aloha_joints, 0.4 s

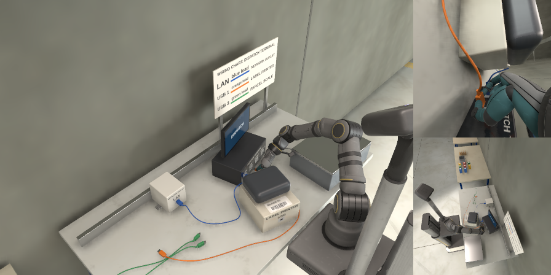R joints 54 50 38 92 26 59 -158, 508 -53 37, 47 24 -85, -30 95 10, 6, tips 15 25 90, 15 51 91, 5 38 53. Torso joints 554. Base. Camera -198 894 1219, 57 -52 -64, -70 -71 -4
[0.949, 0.865, 0.667, 1.604, 0.461, 1.034, -2.753, 0.08, 0.015, 0.025, 0.090, 0.015, 0.051, 0.091, 0.005, 0.038, 0.053, 0.554, 0.000, 0.000, 0.000]

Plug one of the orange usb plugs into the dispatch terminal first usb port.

[0.833, 0.911, 0.624, 1.449, 0.356, 1.139, -2.697, 0.00, 0.015, 0.034, 0.086, 0.017, 0.041, 0.085, 0.005, 0.037, 0.053, 0.554, 0.000, 0.000, 0.000]
